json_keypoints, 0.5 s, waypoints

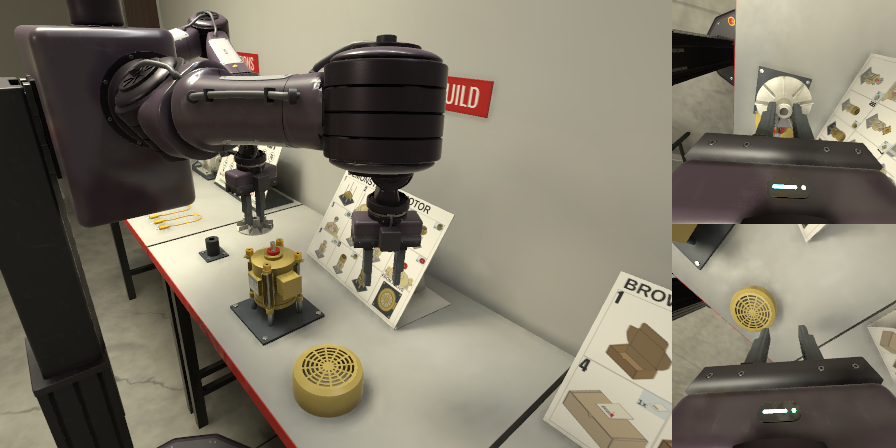R 360 -330 241, 0 0 -100, 83 -56 0, 40. L 308 42 234, 0 1 -100, 99 15 0, 23. Base. Camera -85 -748 635, 57 70 -43, 78 -62 2
{"right": {"points": [359.9, -330.6, 361.4, 335.2, -313.1, 241.4, 385.3, -347.0, 241.4]}, "left": {"points": [307.8, 41.3, 354.5, 328.7, 45.1, 234.4, 286.5, 38.9, 234.5]}, "base": [0.0, 0.0, 0.000]}

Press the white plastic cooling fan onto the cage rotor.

{"right": {"points": [359.9, -329.7, 361.4, 335.2, -312.3, 241.4, 385.3, -346.1, 241.4]}, "left": {"points": [313.7, -32.7, 357.9, 323.1, -29.6, 237.8, 303.5, -34.6, 237.9]}, "base": [0.5, 0.3, 0.000]}
